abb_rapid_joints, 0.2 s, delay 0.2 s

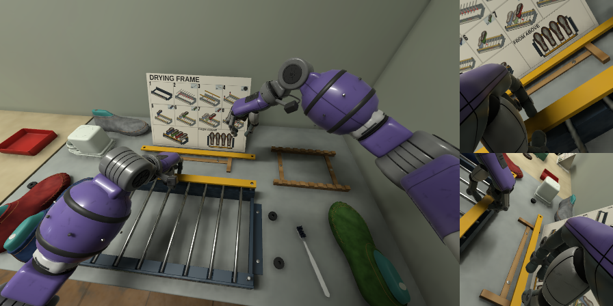R joints 81 39 -52 89 87 -70 -34, 544 -99 194, 3 7 -100, 31 95 7, 20, tips 15 29 124, 24 64 126, 6 64 125, -10 40 66. L joints 40 31 -30 121 23 -83 29, 462 120 93, 0 -2 -100, -97 24 0, 10, tips 18 -29 107, 19 -63 108, 6 -45 63, -10 -43 56. Torso joints 467. Base. Head -7 49. Camera 147 -10 552, 66 -9 -75, -13 -99 0
T_ROB_R: MoveAbsJ [80.6,38.7,-51.8,88.8,87.0,-70.5,-34.3], vmax, fine, tool0;
T_ROB_R: g_MoveTo 20.4;
T_ROB_R: Set_thumb [14.9,28.9,124.3];
T_ROB_R: Set_index [24.2,64.2,125.6];
T_ROB_R: Set_middle [6.0,64.5,125.2];
T_ROB_R: Set_ring [-9.8,40.1,65.8];
T_ROB_L: MoveAbsJ [39.7,31.2,-30.4,121.3,22.6,-82.8,29.0], vmax, fine, tool0;
T_ROB_L: g_MoveTo 10.3;
T_ROB_L: Set_thumb [17.9,-28.7,107.0];
T_ROB_L: Set_index [18.5,-63.2,108.3];
T_ROB_L: Set_middle [6.2,-44.7,62.5];
T_ROB_L: Set_ring [-9.8,-42.8,55.6];
Set_torso [466.6];
Set_base [0.0,0.0,0.0];
Set_head [-7.4,48.6];

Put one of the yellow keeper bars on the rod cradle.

T_ROB_R: g_MoveTo 20.7;
T_ROB_R: Set_thumb [14.8,29.2,124.6];
T_ROB_R: Set_middle [6.1,65.2,125.7];
T_ROB_R: Set_ring [-9.9,40.0,65.5];
T_ROB_L: MoveAbsJ [38.4,31.5,-29.8,121.0,23.0,-80.6,29.0], vmax, fine, tool0;
T_ROB_L: g_MoveTo 0.0;
T_ROB_L: Set_thumb [18.0,-34.0,104.2];
T_ROB_L: Set_index [18.9,-56.0,104.9];
T_ROB_L: Set_middle [6.2,-44.8,62.6];
T_ROB_L: Set_ring [-9.8,-42.4,55.8];
